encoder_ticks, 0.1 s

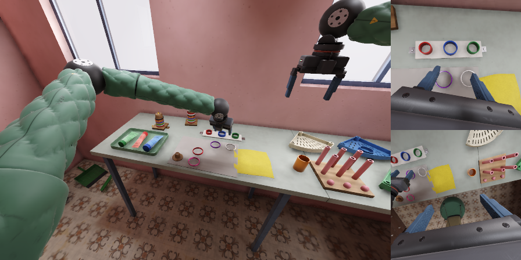R joints 121 49 -99 106 -67 98 -123, 711 -237 374, 0 0 -100, 0 -100 0, 110. L joints 106 32 -113 108 69 -59 -111, 831 37 102, 48 -12 -87, -25 -97 0, 72. Torso joints 563. Base. Camera 150 21 542, 81 21 -55, 25 -97 0
3423,2609,920,3254,1283,3165,646,110,3259,2417,761,3274,2838,1380,788,72,563,0,0,2048

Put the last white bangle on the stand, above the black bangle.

3423,2608,920,3254,1284,3165,646,110,3239,2369,766,3264,2818,1376,821,72,562,0,0,2048
